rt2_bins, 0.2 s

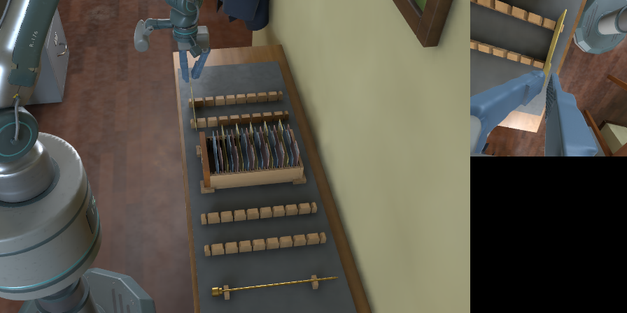R 487 268 126, -1 0 -100, -99 13 1, 8. Base. Camera 305 -898 1041, 18 66 -73, 97 -26 1

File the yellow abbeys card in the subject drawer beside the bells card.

0 128 128 117 128 128 127 230 128 128 128
